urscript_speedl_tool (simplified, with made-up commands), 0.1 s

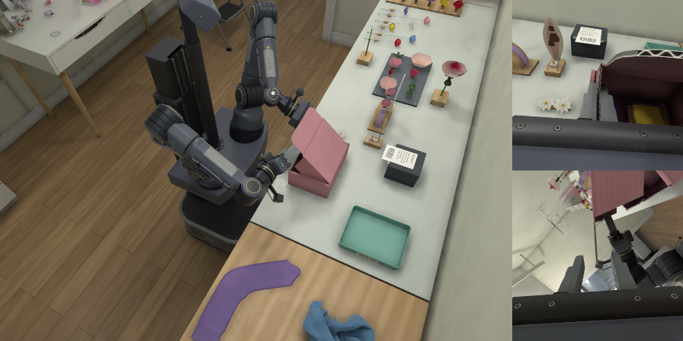R 66 898 729, 56 18 81, -61 75 26, 36. L 207 984 906, 84 36 -41, -43 -3 -90, 2. Base. Camera 1117, -3 81 59, 100 4 0

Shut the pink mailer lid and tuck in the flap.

right: speedl(in_tool([-0.010, 0.005, 0.002, 0.13, -0.03, 0.00]), a=5)
right: rq_move(171)
left: speedl(in_tool([0.000, 0.000, 0.000, 0.00, 0.00, 0.00]), a=5)
left: rq_move(255)
set_base([0.000, 0.000, 0.00])
